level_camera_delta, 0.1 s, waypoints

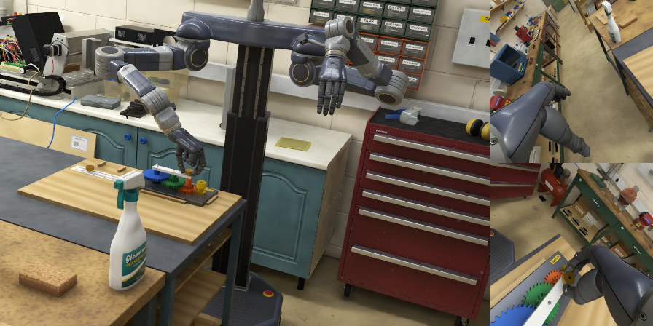R -105 625 1614, 0 100 0, 100 0 -10, 20, tips 14 29 124, 24 65 125, 6 65 125, -9 41 58, -21 40 52. L 265 364 1565, 0 100 0, 16 0 99, 96, tips 15 12 123, 21 -106 124, 4 -106 125, -13 -107 122, -28 -104 102. Base. Camera 724, 4 34 94, 99 -11 0

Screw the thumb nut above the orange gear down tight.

R500500501500540500485t503512497i499493498m500495498r500501499l500501499 L500500500500500500500 B500500500
